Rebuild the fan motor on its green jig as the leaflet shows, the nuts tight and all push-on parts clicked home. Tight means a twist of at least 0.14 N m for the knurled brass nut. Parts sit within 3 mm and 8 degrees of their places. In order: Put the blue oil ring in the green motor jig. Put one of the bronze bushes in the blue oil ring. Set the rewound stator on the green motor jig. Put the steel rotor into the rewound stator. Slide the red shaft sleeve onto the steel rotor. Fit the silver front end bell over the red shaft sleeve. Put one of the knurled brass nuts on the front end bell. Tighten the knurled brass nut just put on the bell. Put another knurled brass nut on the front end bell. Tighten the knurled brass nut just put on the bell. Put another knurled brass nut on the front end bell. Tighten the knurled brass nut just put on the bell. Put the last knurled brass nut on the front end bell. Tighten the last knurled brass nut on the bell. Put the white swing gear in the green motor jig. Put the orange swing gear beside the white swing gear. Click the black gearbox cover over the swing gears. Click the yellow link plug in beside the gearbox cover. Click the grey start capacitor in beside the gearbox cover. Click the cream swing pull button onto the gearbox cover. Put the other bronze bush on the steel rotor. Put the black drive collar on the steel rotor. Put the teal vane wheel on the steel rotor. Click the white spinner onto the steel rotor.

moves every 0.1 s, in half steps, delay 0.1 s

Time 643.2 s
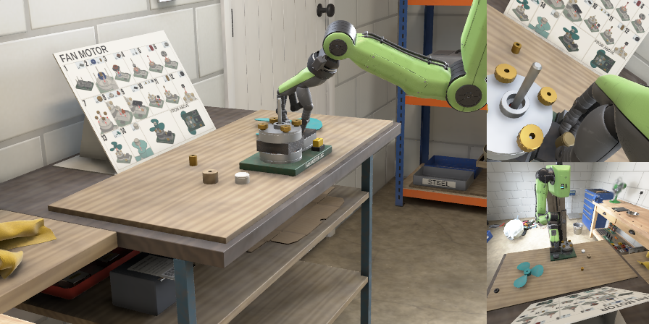C517 R526604653500600500419500559018t513529624i520562626m506563625r490543556e615580635

Rt501498500i503505500m500504500r500499505
Rr500499506
Rt501500501
hold
Rr500500501
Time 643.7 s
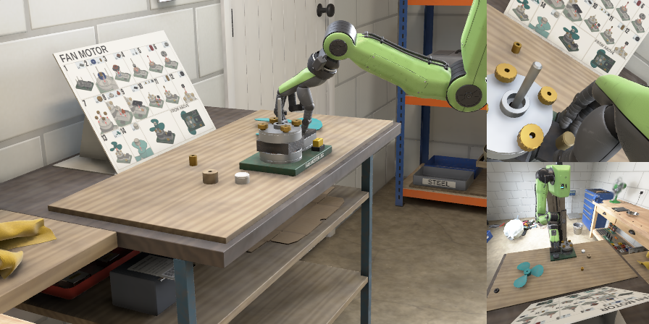C517 R526604653500600500419500558028t515525624i523568626m507568625r490540565e615580635

Rr500500501
hold
R500496500500502500500
R500474500
R498448500500504500500
R498424500500506498500
R494414499500506498500t500498500i501502500m500502501
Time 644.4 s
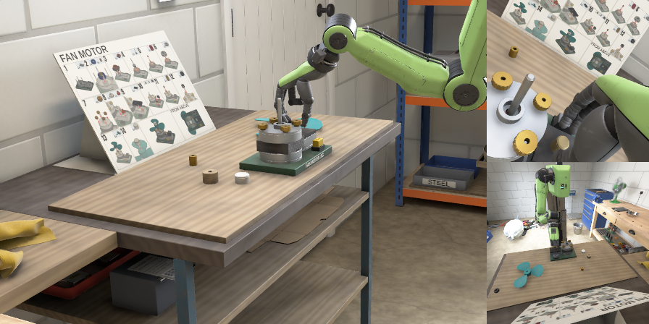C517 R526598653499600500420500560028t515525625i523568626m507568625r490540566e613580635

R470420497500500500500
R440438495500492500500m500502500
R416470491500484500500
R405498489500480500500
R404520491500480500500
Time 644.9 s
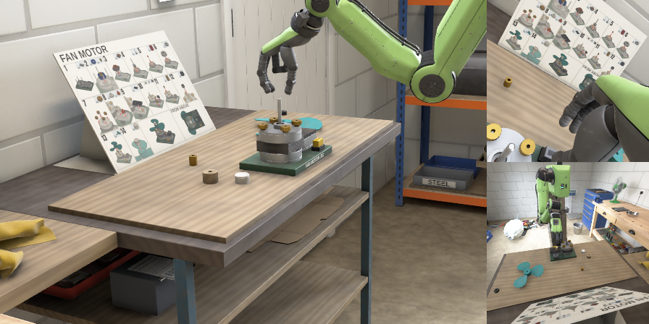C517 R512581651500600500417500556032t515523625i524570626m507571625r490540566e592573634

R406534492500482500500
R410544490500482502500
R412550491500484502500
R414550491500486502500
R418548491500486502500
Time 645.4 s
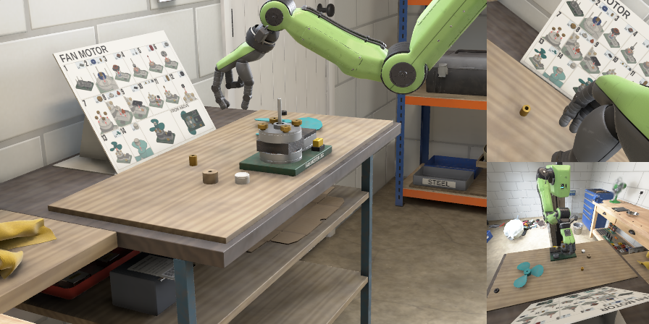C517 R488591649501600499409501542032t515523625i524570626m507571625r490540566e577566628

R428544493502488502500
R440538495502492502500
R452530495500494502500
R464522496500496502500
R482514497
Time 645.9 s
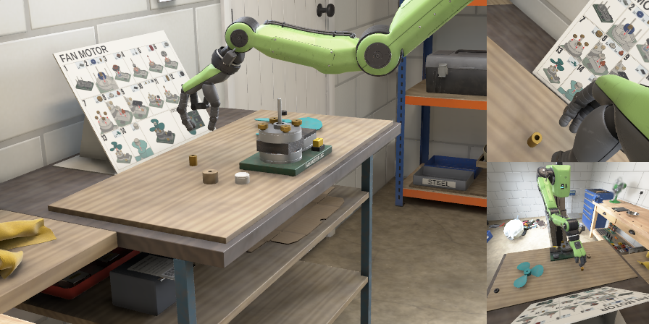C517 R471601648501600499406501533032t515523625i524570626m507571625r490540566e565557626

hold
hold
hold
R495522491500496500500
R491546482500494500500
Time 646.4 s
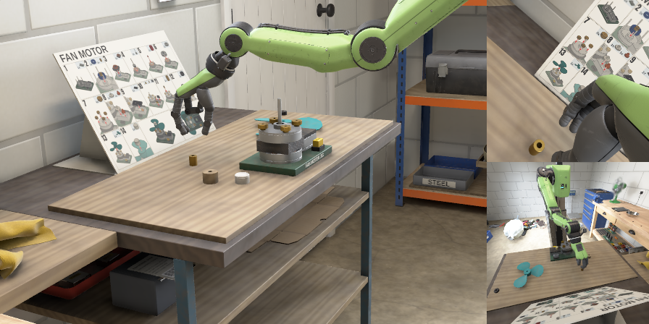C517 R470602647500600499406500533032t515523625i524570626m507571625r490540566e565556626

R493554483500494500500
R496548489
R499538496500498500500
R500526498
R500514500
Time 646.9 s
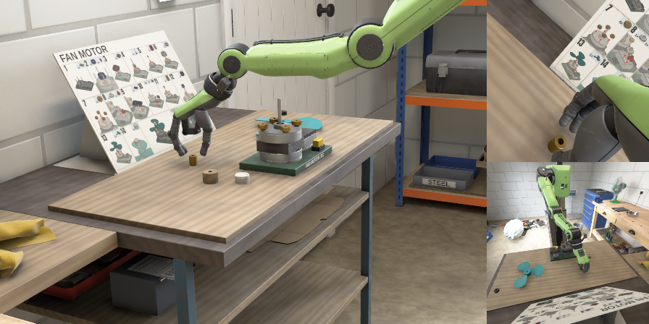C517 R469614644501600499404501529032t515523625i524570626m507571625r490540566e563554625

hold
hold
hold
Rt500507500i500494500m500495500
hold
Rt500506500i500494500m500495500
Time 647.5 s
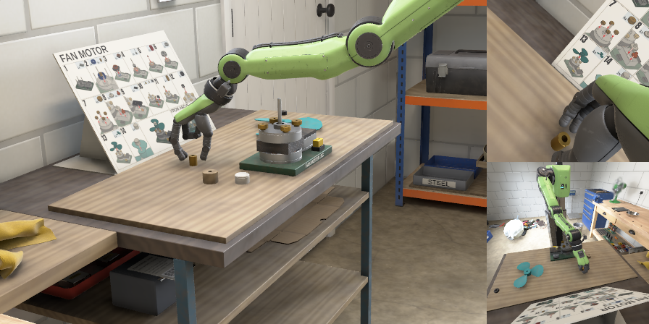C517 R468615644501600499404501529030t515524625i524569626m507570625r490540566e563554625

Rt500505500i500494500m500495500
Rt500505500i500494500m500495500
Rt500505500i499494500m500495500
Rt500501500m500495500
Ri499499499m500495500
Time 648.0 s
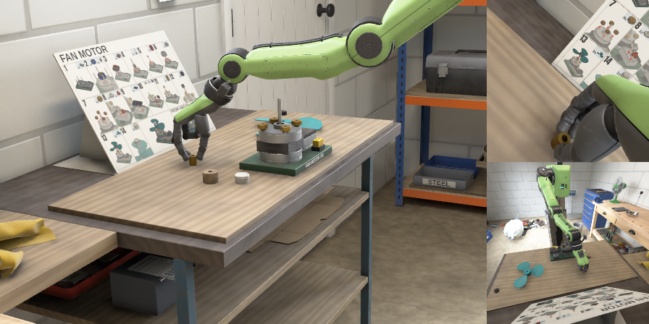C517 R468615644500600499404501529013t515532625i524560626m507561625r490540566e563554625

Ri500499499m500495500
Rt501507498i500495499m500499499
R500500498t501514496i499492498m499497498r500500498
Rt501516495i498491497m499496497r500500497
Ri498492497r500500497
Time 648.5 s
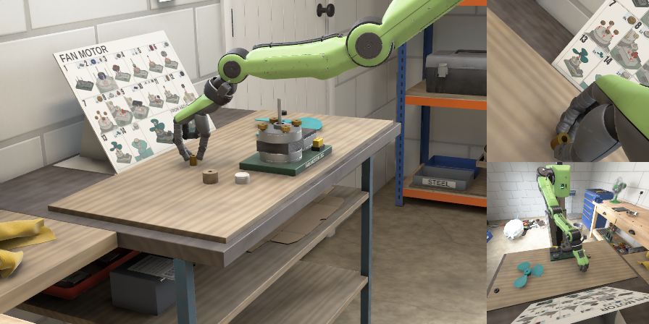C517 R469615644501600499404501529010t515533625i524559626m506558625r490540565e563554624

Rt502514496m500495498r500500497
Ri498491497m500495498r500500497
Rt502514496r500500497
Rt502515495r500500497
R500484500r500501497
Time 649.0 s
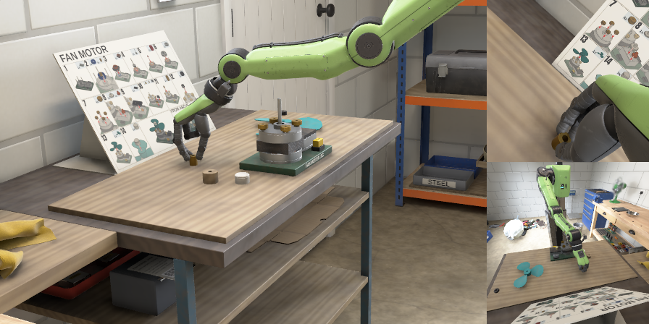C517 R469615644501600499404501529009t514534624i524559626m506558625r490540560e563554624

R502456500i498490497m500494497r500501497
R512436498t503515495
R529432494500502500500t503516495r500501498
R548434493500504500500t503517495i498489496
R562438491500504500500t502518494i498488496m500493497r500502499
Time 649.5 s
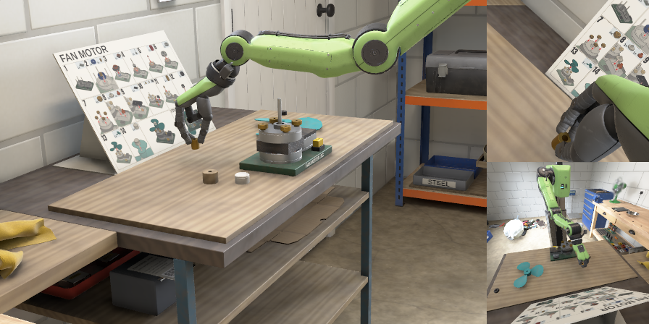C517 R471604644500600499405500530009t515534624i524559626m506558625r490541557e567559624

R575438489500504500500
R581436486500504500500
R585432487500504498500
R585432485500506498500
R585434485498506498500
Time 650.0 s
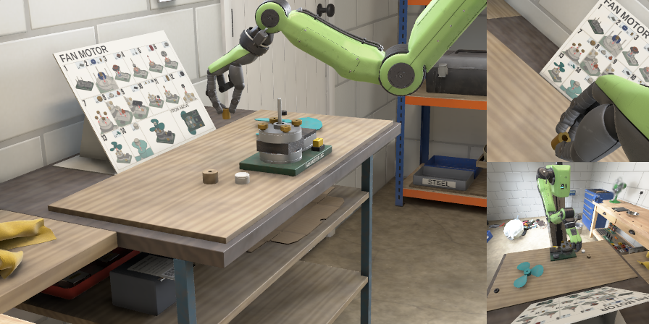C517 R490587641499600500406499533009t515534624i524558626m506558625r490543556e580570624

R585434487498506498500
R583446486500506498500
R579472488500504498500
R560500491
R533522495498502498500
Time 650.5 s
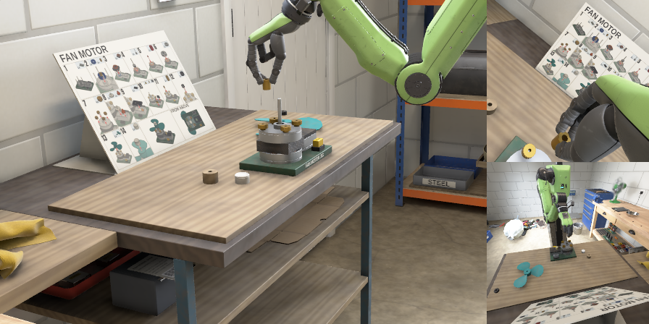C517 R514572637499600500408499538009t515534624i524558626m506558625r490543556e591576625

R512528498
hold
R500504500
hold
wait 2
R498502500
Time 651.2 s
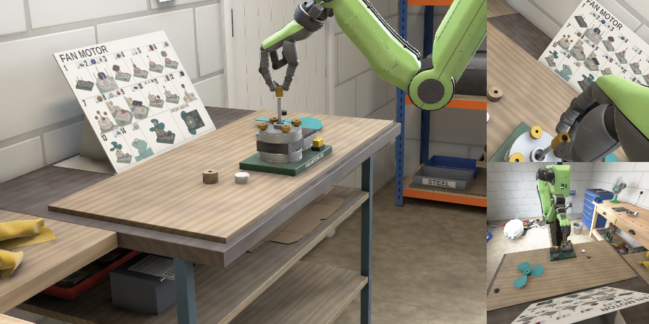C517 R517576636500600500408500539009t515534624i524558626m506558625r490543556e594577625

R498504500
R500506500
R500506500
R500506500i497487495
R500506500
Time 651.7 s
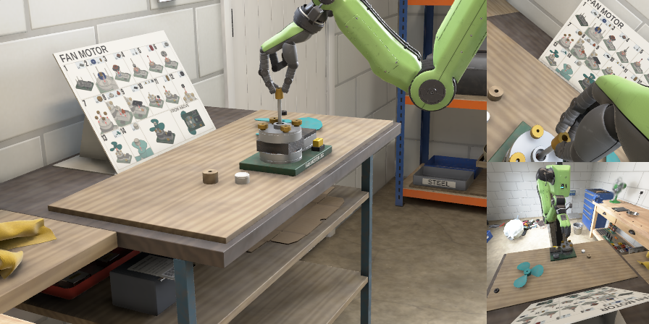C517 R517578636500600499408500539009t515534624i524558626m506558625r490543556e594577625

R500506500
R500506500
R500504500
R500502500
hold
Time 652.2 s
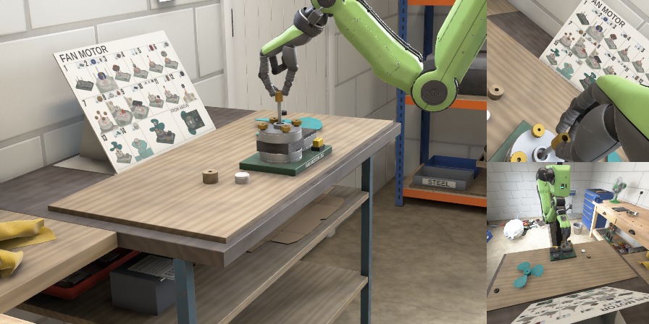C517 R517579636500600499408500539009t514534624i524558626m506558625r490543556e595578625

hold
R500508500
R500514498500498500500
R500524498
R500528498
R500532500500498500500t504518494
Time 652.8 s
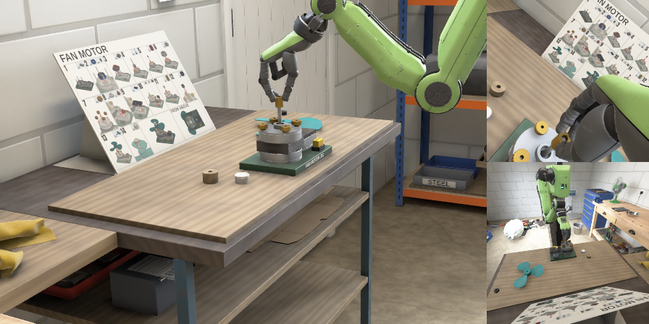C517 R517583636500600499408500538009t514534624i524558626m506558625r490543556e597579624

R500532500
R500526500
R500516500
R500512500
R500508500
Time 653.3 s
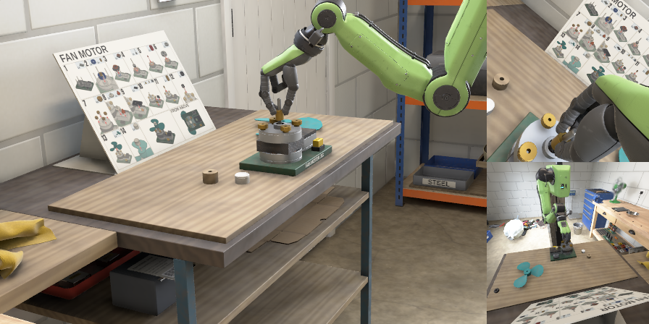C517 R517590636500600500407500537009t515534625i524558626m506557625r490543556e601580623

R500506498
R500506498
R500506500
R500506500
R500506500
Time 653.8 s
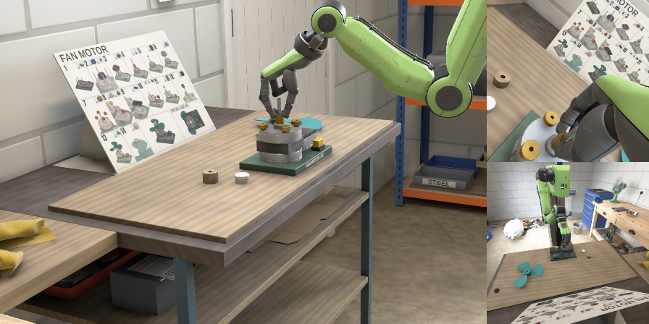C517 R517591636500600499407500537009t515534625i524558626m506557625r490543556e602581623

R500506500
R500506500
R500506498
hold
hold
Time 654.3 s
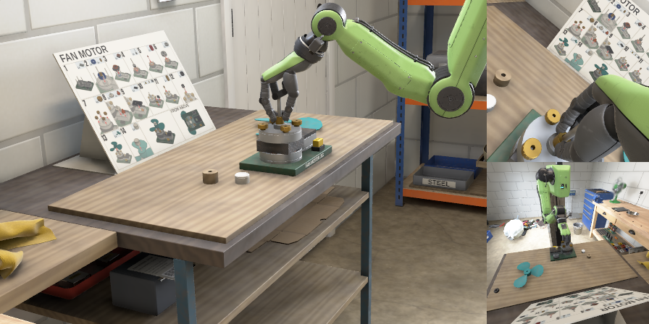C517 R517593636500600499407500537009t515534625i524558626m506557625r490543556e603581623

R500500500
hold
Rt502518494m500494497
R500504500500498500500
R500506500t501513496i498490496m500495498
Rt501505499i499497499m500498499
R500500498500500500500t500499500i500501500m500501500
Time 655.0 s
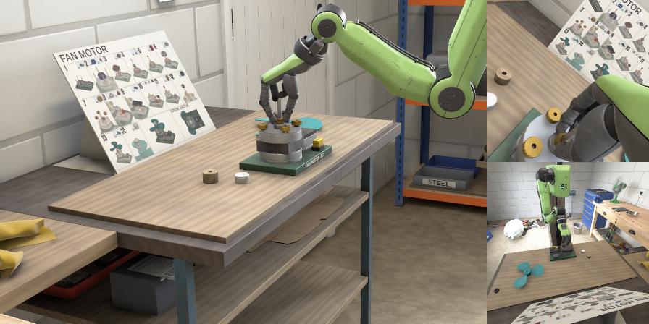C517 R517594636500600500407500537010t515533625i524558626m507558625r490543556e603581622

Rt501498500i500502500m500502500
Rt501497500i500503500m500503500
Rt501496500i500504500m500504500
R500500500t500493499i499510499m500510500r500498504
Rt500495499i499507499m500508500r500497506
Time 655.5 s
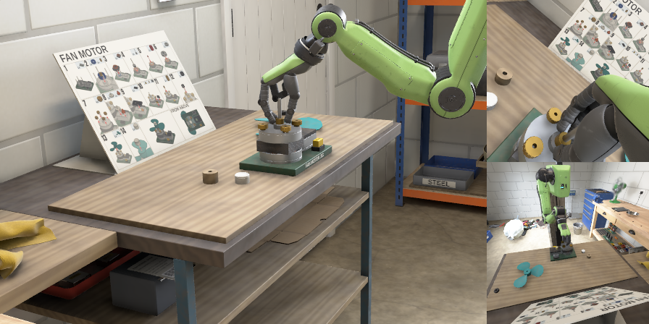C517 R517594636500600500407500537018t516529625i524563626m507562625r490543556e603581622

Rm500504500r500498507
Rr500499506
Rr500500504
Ri500499500
Rr500500501
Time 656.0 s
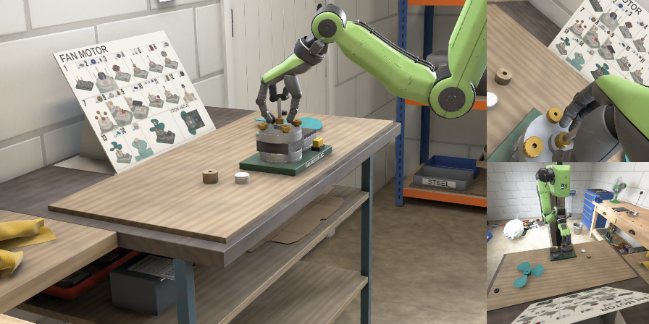C517 R517594636500600500407500537028t515525624i523568625m507568625r490541565e603581622

Rr500500501
hold
R500496500
R500472500
R500444502500502500500t500495500i500505500m500505500
R499420506500506500500
R502412516500510500500
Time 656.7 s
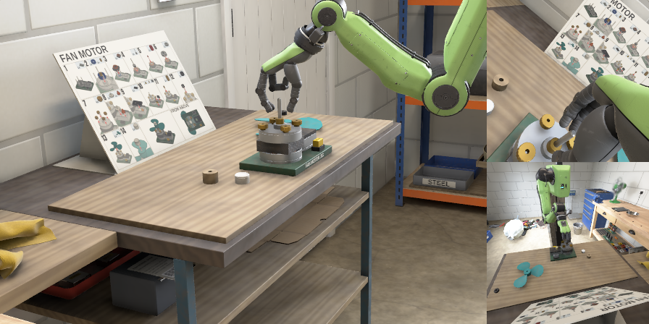C517 R517584637500600500408500539035t515521624i523572625m507572625r490540566e598579624

R504436541500520500500
R506468564500530498500
R509496576500534498500
R510510580502534500500
R510520582502534500500
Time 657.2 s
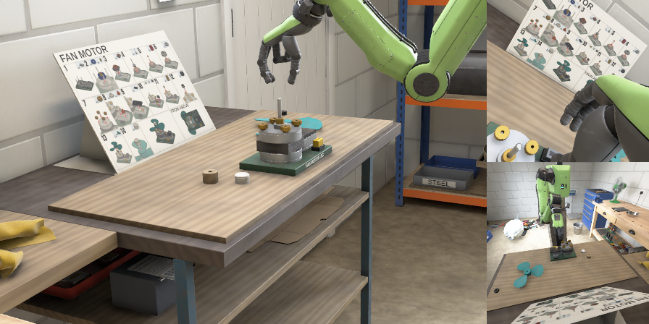C517 R518575650500600500419500558038t515520624i523573625m507573625r490540566e594574634

R509522584502534500500
R511524587502534500500
R510526591502534500500
R510528593502534500500
R512526595502534500500
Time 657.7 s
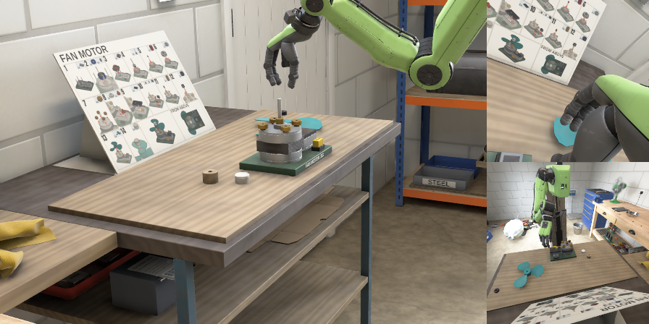C517 R521583675501600501443499582038t515520624i523573625m507573625r490540566e600569650

R513528597502536500500
R513528601502534500500
R512528603502532500500
R512528603502532500500
R512530603502528502500
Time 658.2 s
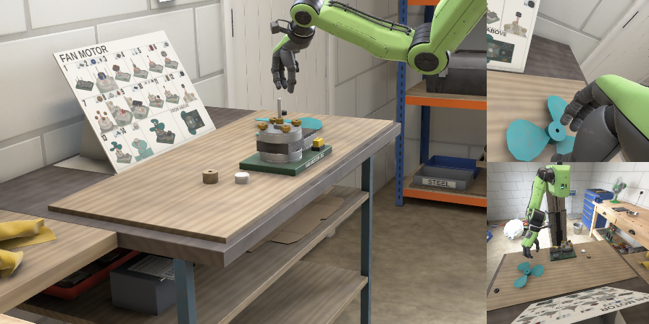C517 R524590699502600502468499595038t515520624i523573625m507573625r490540566e601564658

R512530603502526502500
R513528601500522500500
R513526599500518500500
R511524587500512502500
R511520573500508502500
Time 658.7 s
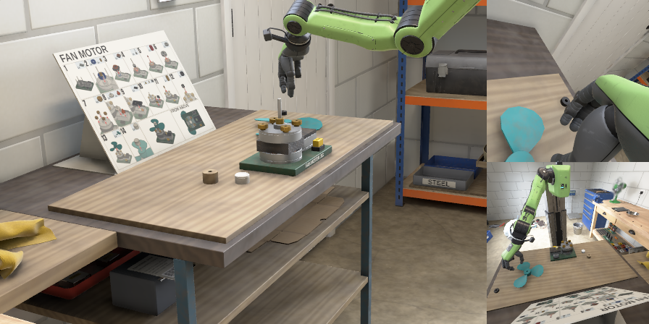C517 R527598726501600501489500599038t515520624i523573625m507573625r490540566e596555665

R508516556500504502500
R506512541
R503506523
hold
R502498500
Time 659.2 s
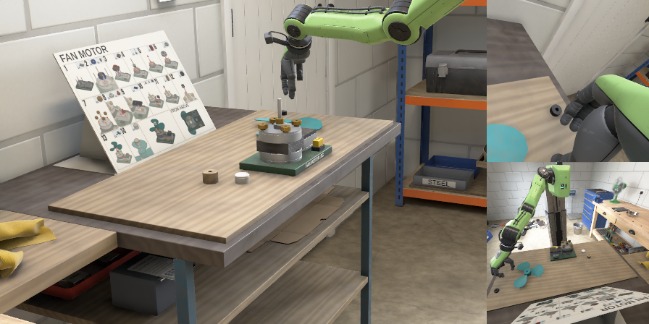C517 R528601737500600500491500600038t515520624i523573625m507573625r490540566e590548668

hold
hold
hold
B504500497
B516500490
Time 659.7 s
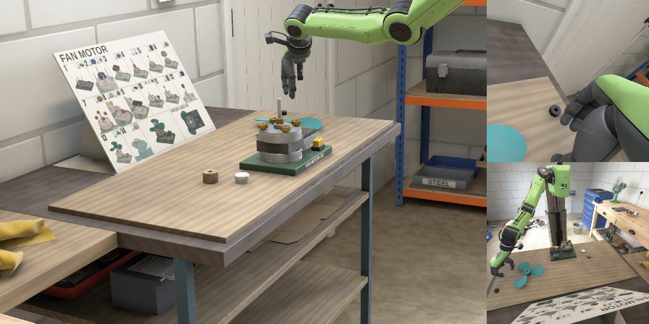C517 R528601737500600500492500600038t515520624i523573625m507573625r490540566e590549668

B532499478
B545499468
R493508503 B551498463
B551498465
R504498501 B543499470
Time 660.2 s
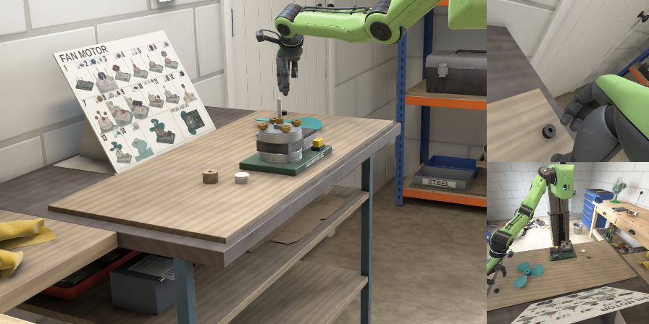C517 R525602753501600500502500600038t515520624i523573625m507573625r490540566e580549677

B528499481
R503496496 B512499491
hold
hold
hold
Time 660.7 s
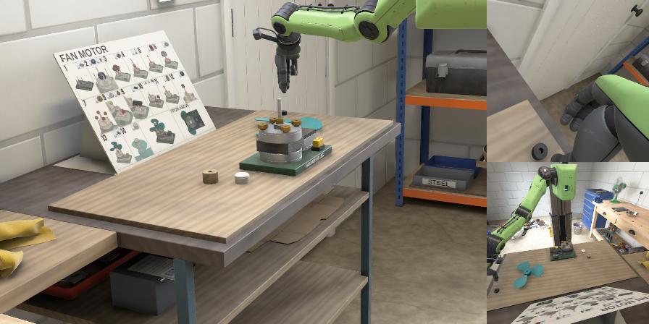C517 R525601758500600500506500600038t515520624i523573625m507573625r490540566e577548680

hold
hold
hold
hold
R500500498 B500500500
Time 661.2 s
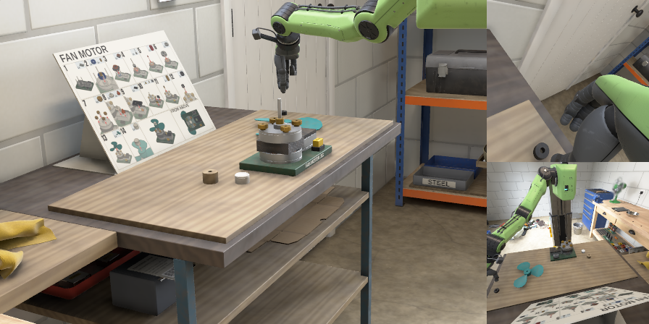C517 R524601758500600500505500600038t515520624i523573625m507573625r490540566e576549680

R498510500e500510500
R498520500e500520500
R500522500e500522500
R500512500e500512500
hold
